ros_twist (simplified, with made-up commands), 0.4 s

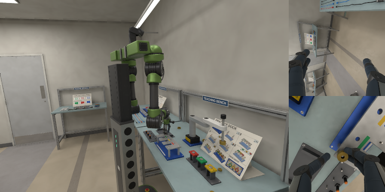R 338 -10 925, -3 -2 -100, -90 -42 3, 37, tips 0 -25 145, 12 26 147, -12 32 148. L 93 631 1134, 3 82 -58, -2 -58 -82, 126, tips 0 75 145, 12 -74 147, -12 -74 147. Base. Camera -520 -1128 1522, 48 86 -16, 87 -49 -6

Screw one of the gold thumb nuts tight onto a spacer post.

right_twist: {linear: {x: -0.066, y: -0.051, z: 0.001}, angular: {x: -0.01, y: 0.01, z: 0.07}}
right_gripper: {position: 0.032}
right_thumb: {thumb_x: 0.000, thumb_y: 0.000, thumb_z: 0.000}
right_index: {index_x: 0.000, index_y: -0.003, index_z: 0.002}
right_middle: {middle_x: 0.000, middle_y: -0.004, middle_z: 0.001}
left_twist: {linear: {x: 0.001, y: 0.002, z: -0.001}, angular: {x: 0.00, y: 0.00, z: 0.00}}
left_gripper: {position: 0.126}
left_thumb: {thumb_x: 0.000, thumb_y: 0.000, thumb_z: 0.000}
left_index: {index_x: 0.000, index_y: 0.000, index_z: 0.000}
left_middle: {middle_x: 0.000, middle_y: 0.000, middle_z: 0.000}
cmd_vel: {linear: {x: 0.000, y: 0.001}, angular: {z: 0.002}}
